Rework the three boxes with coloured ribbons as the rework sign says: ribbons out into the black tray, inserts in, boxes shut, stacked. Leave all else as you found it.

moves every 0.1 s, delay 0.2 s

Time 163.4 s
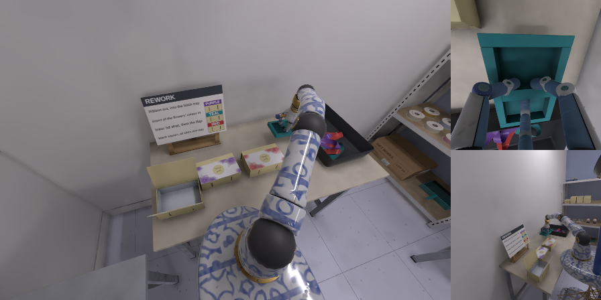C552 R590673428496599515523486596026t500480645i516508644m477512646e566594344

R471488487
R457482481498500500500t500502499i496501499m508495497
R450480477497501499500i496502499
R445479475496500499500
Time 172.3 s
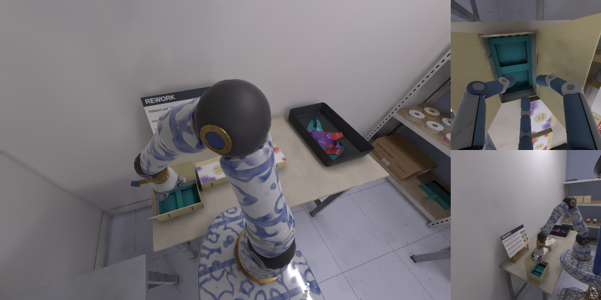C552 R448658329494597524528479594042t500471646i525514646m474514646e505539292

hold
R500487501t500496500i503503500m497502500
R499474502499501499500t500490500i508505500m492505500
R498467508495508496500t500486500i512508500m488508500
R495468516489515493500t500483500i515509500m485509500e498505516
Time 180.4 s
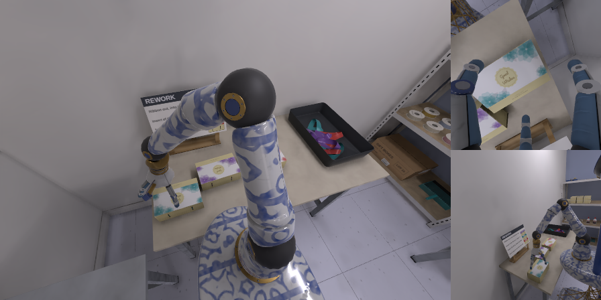C552 R442659325483598494426491566142t500416645i573542646m427542646e511544310

Rt500490491
hold
hold
hold
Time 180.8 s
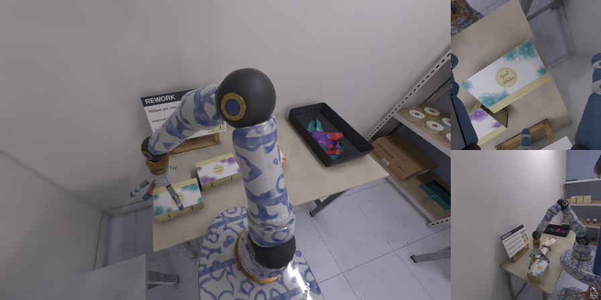C552 R442659325483598494426491566142t500392628i594554630m405555630e511544310

R500514500t500506505i495497504m506496504
R500528501t500511509i489494507m511493507
R499535501t500512510i489494507m511494507
R500535500t500505505i492495506m505497503e484516517
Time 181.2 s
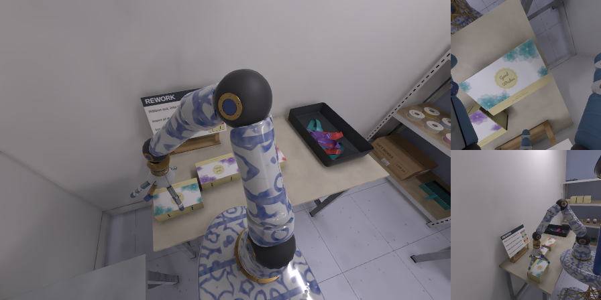C551 R441663325484598494426492566142t500394629i593554631m407554631e510545311

R501529500t500504503i498498502m504498503e486514513
R501522500t500502501i497498503e489511508
R500512499t500507503i491495505m509495505
Rt500501501i499500500m501499501
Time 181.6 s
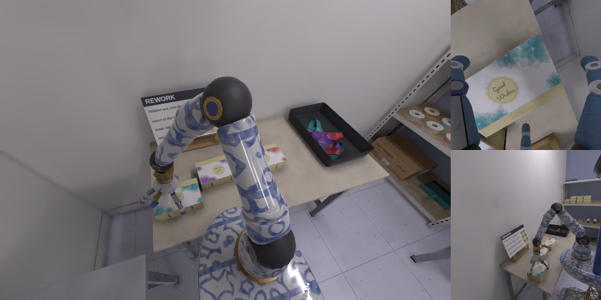C552 R442677325484598494426492566142t500403637i584548638m416549637e503552318

hold
hold
Rt500501502i502501499m505497505
Rt500513507m514492507
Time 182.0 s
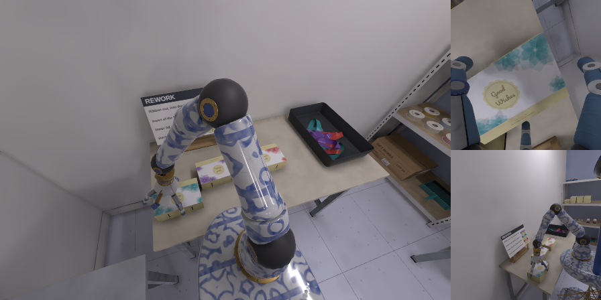C552 R441679325483598494426492566142t500405639i581547639m419547639e501553319

Rt500509505m514492507
Rt500514507m512493505
Rt500511505m510494503
Rm511494503
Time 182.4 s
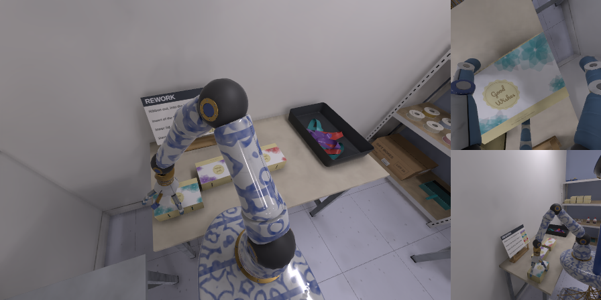C552 R441679325483598494426491566142t500414644i582548638m430540645e501553319

Rt500507503m513492504
Rt500507503m513490504
Rt500508503
Rt500509503
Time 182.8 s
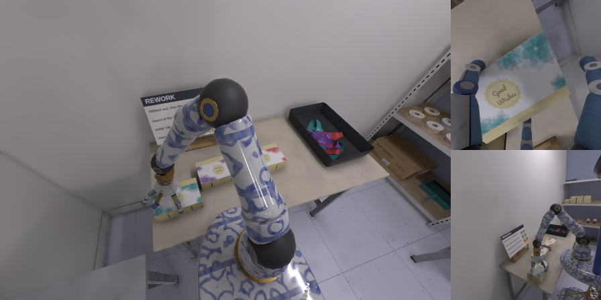C552 R441679325484598494426492566142t500419647i582548638m435541647e501553319

Rt500510503
Rt500511504
R500499500
R500492500
R500483501
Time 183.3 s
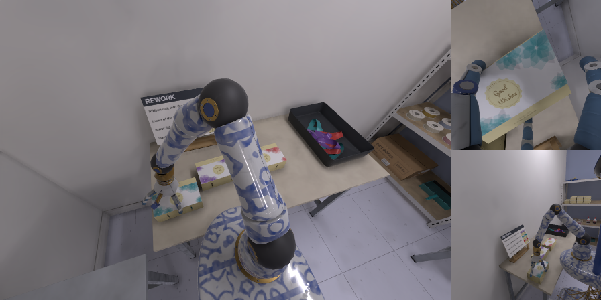C552 R441679325484598494426492566142t500420648i582548638m437542647e501553319

R501474500
R501468500
R500470500
R500477500
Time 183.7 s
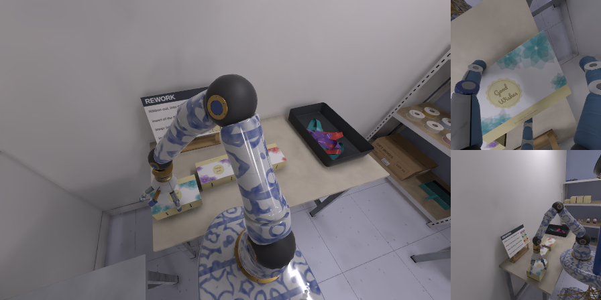C552 R442671325483598494426491566142t500420648i582548638m437543647e505550317

R500488500
R500495500
hold
hold
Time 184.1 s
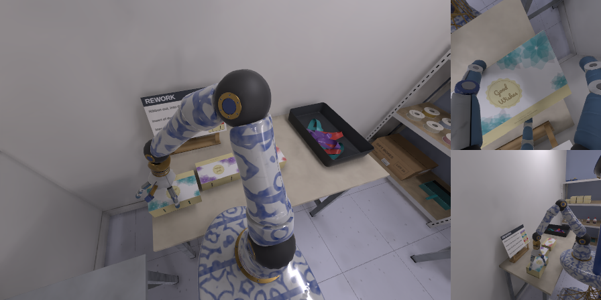C552 R442663325483598494426491566142t500420648i582548638m437543647e510546312

R500500500
hold
R500497500
R501485500
